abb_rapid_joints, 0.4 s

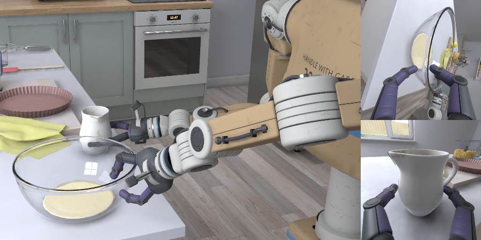R joints -17 13 25 95 0 -5 108, 416 -566 947, 90 -41 -18, -41 -91 0, 97, tips 0 -58 146, 0 55 147. L joints 87 -9 -122 73 -10 -15 -70, 464 -173 1001, 40 -69 -60, 30 -52 80, 25, tips 0 27 145, 0 -15 146. Torso joints 606. Camera 737 748 1540, -37 -85 -37, -92 39 3
T_ROB_R: MoveAbsJ [-16.7,12.6,25.2,94.9,-0.4,-4.8,108.5], vmax, fine, tool0;
T_ROB_R: g_MoveTo 97.0;
T_ROB_R: Set_thumb [0.0,-58.1,146.2];
T_ROB_R: Set_index [0.0,55.5,147.0];
T_ROB_L: MoveAbsJ [87.2,-9.3,-122.2,72.7,-9.6,-15.4,-69.9], vmax, fine, tool0;
T_ROB_L: g_MoveTo 24.7;
T_ROB_L: Set_thumb [0.0,26.7,145.4];
T_ROB_L: Set_index [0.0,-14.6,145.6];
Set_torso [606.4];

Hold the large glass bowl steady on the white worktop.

T_ROB_R: MoveAbsJ [-18.1,12.2,25.6,97.3,-0.6,-6.1,108.9], vmax, fine, tool0;
T_ROB_R: g_MoveTo 101.1;
T_ROB_R: Set_thumb [0.0,-58.5,146.2];
T_ROB_R: Set_index [0.0,58.4,146.9];
T_ROB_L: MoveAbsJ [88.0,-8.7,-121.8,74.1,-10.0,-15.9,-69.5], vmax, fine, tool0;
T_ROB_L: g_MoveTo 37.7;
T_ROB_L: Set_thumb [0.0,28.1,146.0];
T_ROB_L: Set_index [0.0,-27.0,146.6];
